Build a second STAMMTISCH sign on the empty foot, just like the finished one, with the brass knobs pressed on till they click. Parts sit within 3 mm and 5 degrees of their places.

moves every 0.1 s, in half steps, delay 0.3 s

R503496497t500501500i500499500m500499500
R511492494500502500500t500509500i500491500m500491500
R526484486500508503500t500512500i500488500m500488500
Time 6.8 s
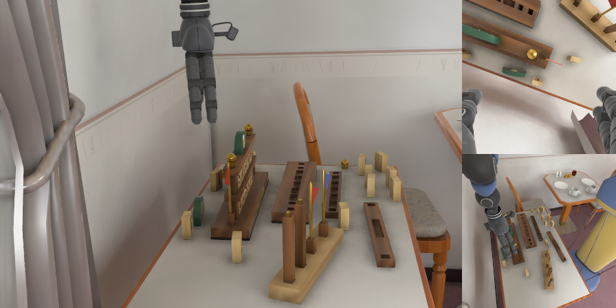C518 R482562536501600499512499401152t500408677i515590678m485590678e528436625

R548476477500516506500t500511499i500489499m500489499
R573470464500522508500t500508499i500491499m500491499
R589470459500526508500t500506500i500496500m500496500e503488500
R594470453500528508500t500500502i500497501m500497501e495484490
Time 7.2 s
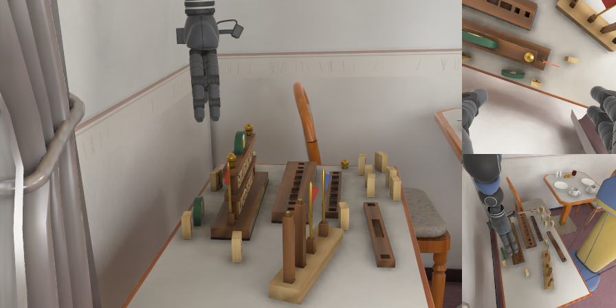C518 R485560534499600499508499400139t500418677i515580679m485580679e529436625

R594470450500530508500t500515503i500484502m500484502e488474475
R593472452502530507500t500501500i500499500m500499500e479448454
R584470458503526506500t500514501i500489501m500489501e476446446
R575472463502522504500t500494498i500508499m500508499e479460451
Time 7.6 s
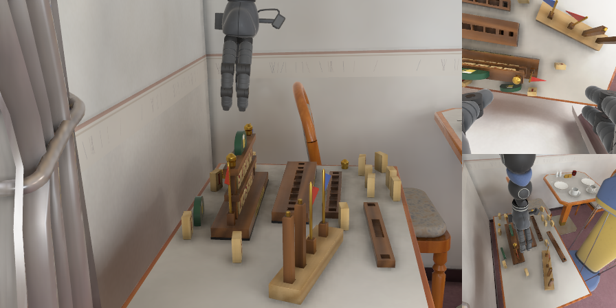C518 R504554526492600500487499401127t500424678i515573679m485573679e529432625

R558476472500518503500i500506499m500506499
R539480481501512501500t500492498e492472471
R521488489501506501500e496474480
R508494494e501488496
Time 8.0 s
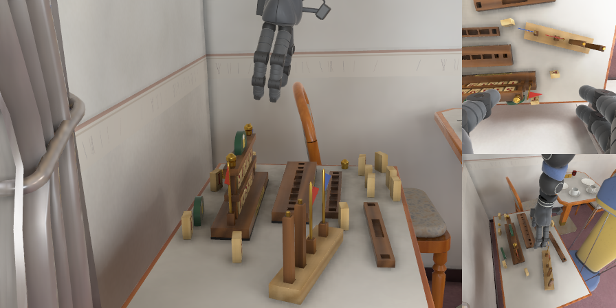C518 R521549517487599504469500405114t500431678i515568679m485568679e523422613

hold
hold
hold
hold
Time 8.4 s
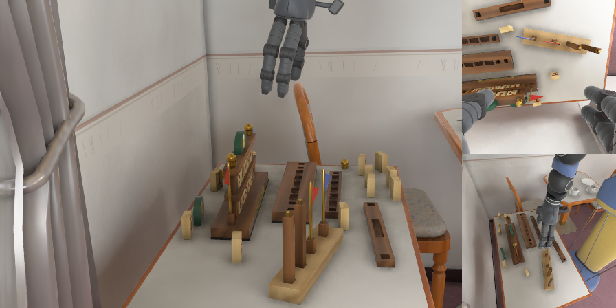C518 R525547516486599505465500406124t500426677i515573678m485573678e522416607

R504498496
R505496494
hold
R506496497
hold
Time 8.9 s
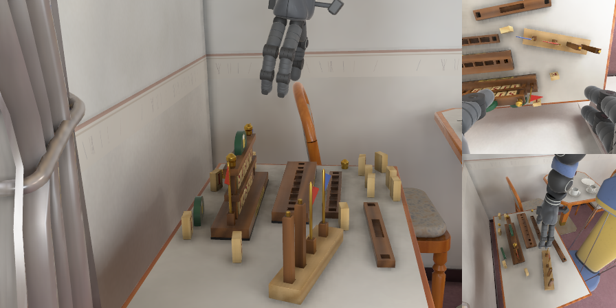C518 R525547516486599505465500406125t500426677i515573678m485573678e521416606

hold
hold
B494500500
B481500500
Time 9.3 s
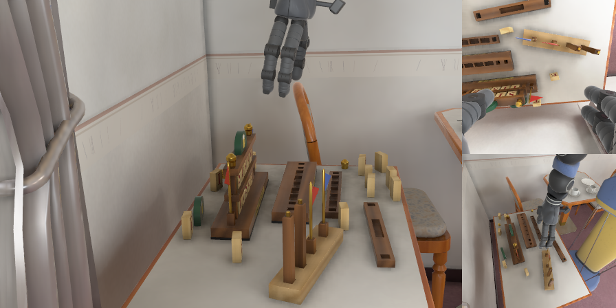C518 R525546515486599505465500406125t500426677i515573678m485573678e521416606

R507496498500500500500 B468500500
B456500500
B447500500
B441500500
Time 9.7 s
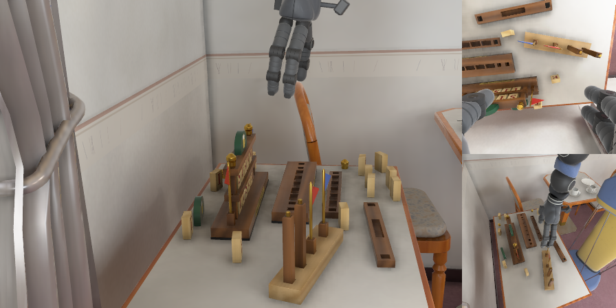C518 R529547516487599505465500406125t500426677i515573678m485573678e525416607

B439500500
B441500500
B447500500
B455500500
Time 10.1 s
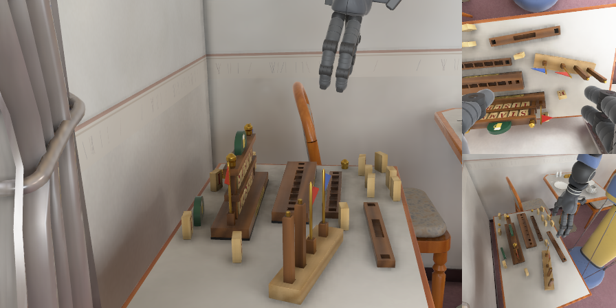C518 R551546519487599505465500406125t500426677i515573678m485573678e547416609

B465500500
B478500500
hold
hold
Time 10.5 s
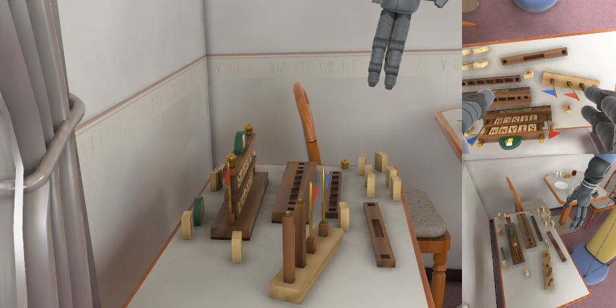C518 R576546521487599505465500406125t500426677i515573678m485573678e570416612

hold
hold
hold
hold
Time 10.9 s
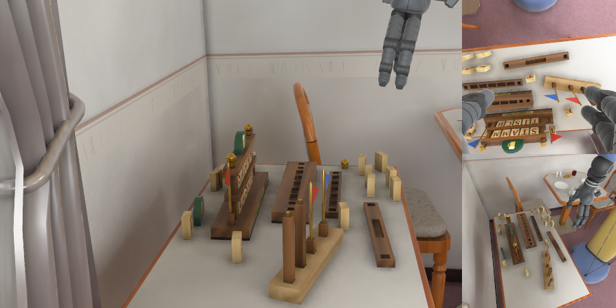C518 R579547522487599505465500406125t500426677i515573678m485573678e575416613

hold
hold
hold
R506510511500498500500t500508500i500495500m500495500
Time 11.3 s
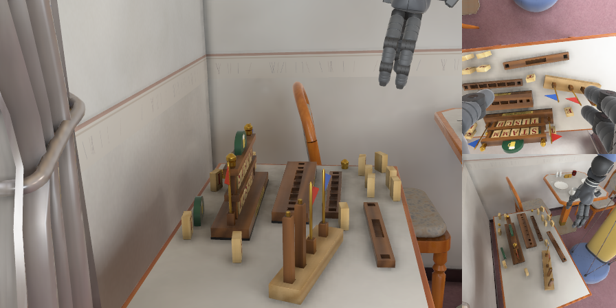C518 R579546522487599505465500406125t500426677i515573678m485573678e575416613

R513522528500496500500t500514500i500489500m500489500
R518534552501494501500i500489500m500489500
R523542573501490501500i500489500m500489500
R529548586500488500500i500489500m500489500e560556606
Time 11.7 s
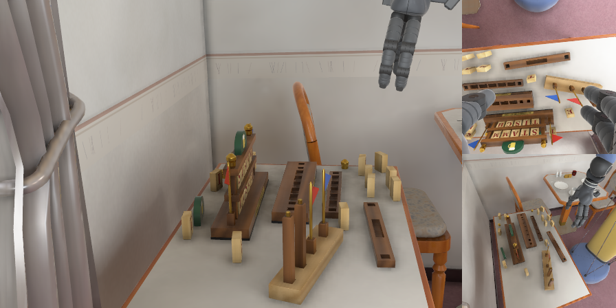C518 R580548524487599505466500406118t500430677i515570678m485570678e576417614

R531548593499488501500t500503500i500488500m500488500e577556614
R531542593500488503500t500505500i500488500m500488500
R530540592501488501500t500508500i500488500m500488500
R530538589503490500500t500509500i500488500m500488500e604546606
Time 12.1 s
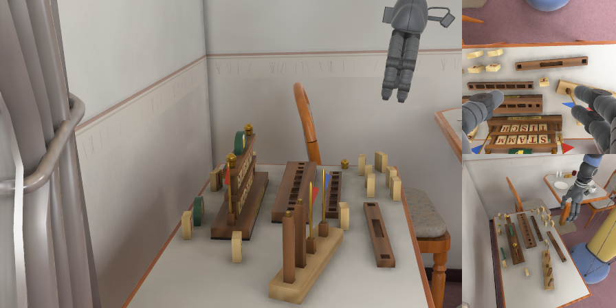C518 R584558540486599504473500404094t500439677i515556678m485556678e584427630

R528534585501490501500t500509500i500495500m500495500e609536591
R526532581501488501500t500511500i500495500m500495500e622540595
R528532582501488501500t500507500i500499500m500499500
R528532582501490501500t500511498i500489498m500489498
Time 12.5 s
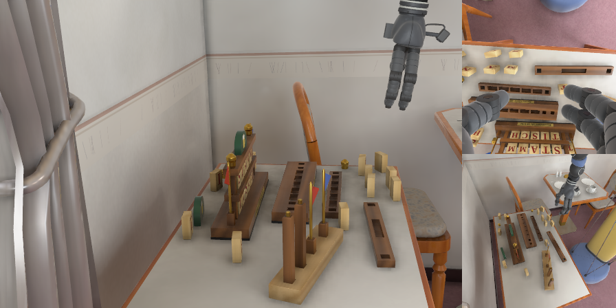C518 R590568561485599502482500402071t500448677i515542678m485542678e603438654

R526532581501492501500t500504500i500498500m500498500
R525530580501490501500t500512497i500490498m500490498
R525532577501490501500t500500501i500503501m500503501
R526534578501490501500
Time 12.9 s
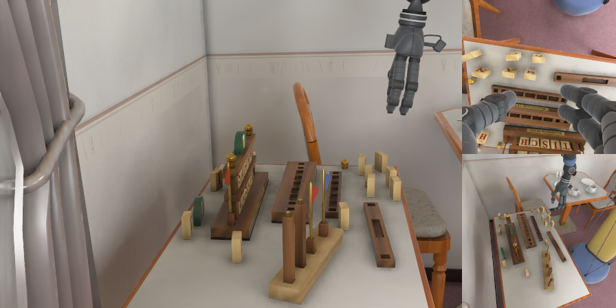C518 R596575579484599501490499400054t500460676i515536678m485536678e630448672

R526536581501490501500i500505501m500505501
R528540585501490501500e655554523
R528544582501490501500e641548512
R523542570501490501500e604522505
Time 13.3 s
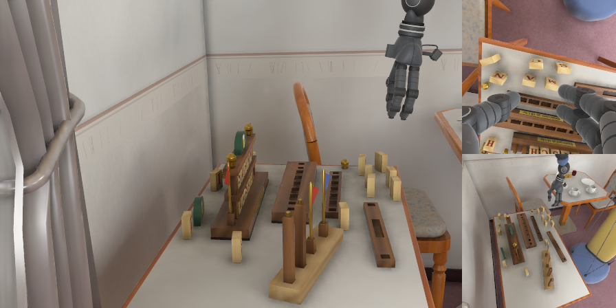C518 R601583597484599500498500400053t500462677i515537678m485537678e661459683

R517534553501492501500e567494504
R512526535e540490501
R508514518501498501500e527496500
R505504507e515502498
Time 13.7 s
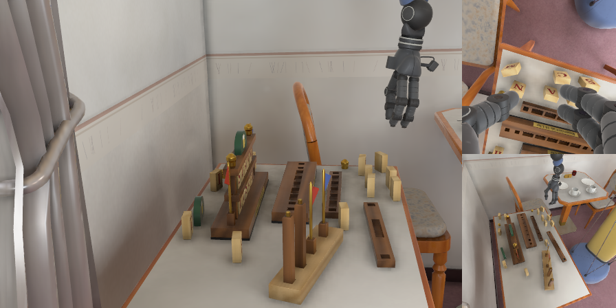C518 R606593614483599499506500400055t500461677i515538678m485538678e688467687

Re508500500
hold
hold
R500502492499486499500t500507500i500493500m500493500
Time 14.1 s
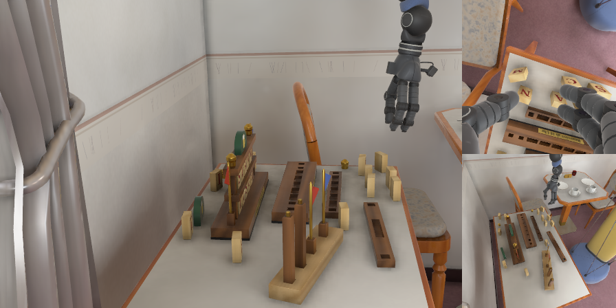C518 R607596618483599499507500400055t500461677i515538678m485538678e693466687

R496510483498472496500t500512500i500488500m500488500e472488498
R492518476501454493500t500513500i500488500m500488500e448486501
R490524469501438493500t500505499i500497499m500497499
R488526465501430493500t500517494i500487496m500487496
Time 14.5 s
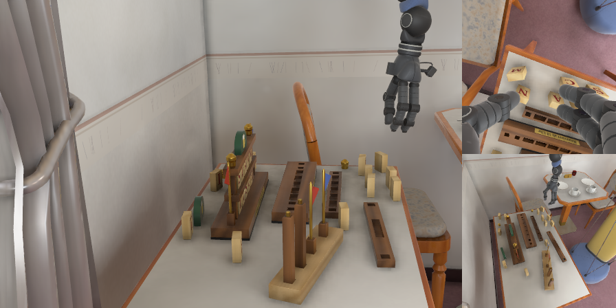C518 R606597617484599497514500401048t500464677i515535678m485535678e692466687

R490524464504428493500t500505498i500496499m500496499
R488524462505428494500t500518494i500486496m500486496
R488526462505428494500t500494503i500502502m500502502
R491528462507426493500t500504499i500496499m500496499
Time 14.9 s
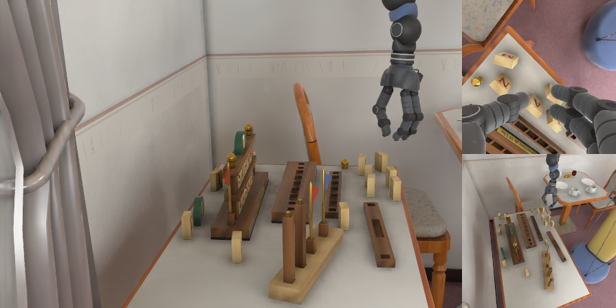C518 R604603610491599493558499418020t500480674i515522676m485522676e678463686

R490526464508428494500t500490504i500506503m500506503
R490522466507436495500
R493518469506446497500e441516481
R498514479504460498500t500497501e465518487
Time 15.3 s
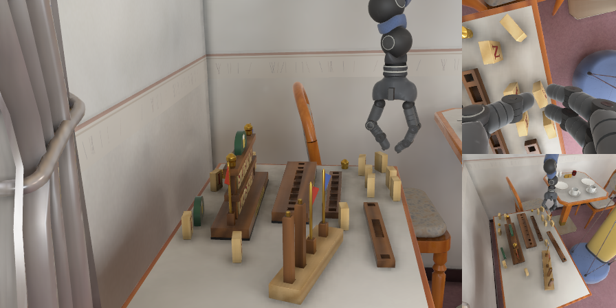C518 R602608604499600494589498455014t500482674i515519676m485519676e656464682

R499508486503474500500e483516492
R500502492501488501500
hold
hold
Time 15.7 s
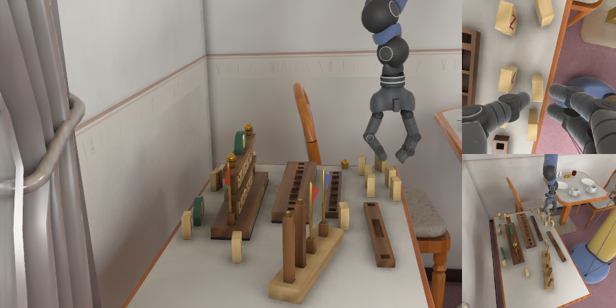C518 R600613598503600499600497497024t500476676i515522678m485522678e642467677

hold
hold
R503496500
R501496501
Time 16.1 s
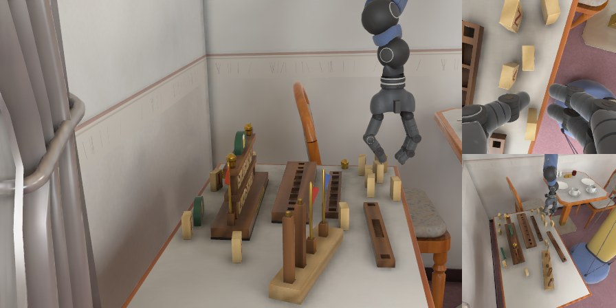C518 R600614597503600500600497500024t500476676i515522678m485522678e640468677

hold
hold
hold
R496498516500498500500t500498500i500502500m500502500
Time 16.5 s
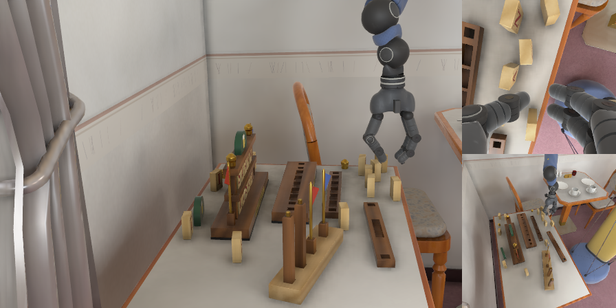C518 R600614597503600500600497500024t500476676i515522678m485523678e641468677

R489496536500494500500
R483496555500492500500
R477498563500492500500
R481498553501492501500
R486496533501494501500
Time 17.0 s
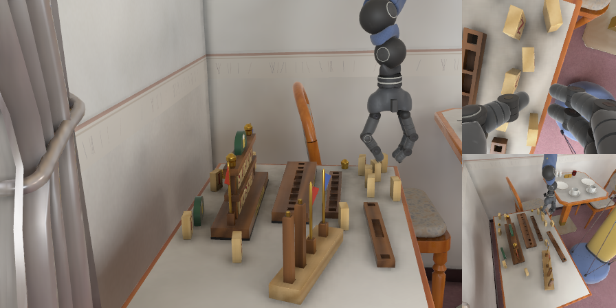C518 R598614601503600500600497502027t500475677i515524678m485524678e644467678

R495496514
hold
hold
hold
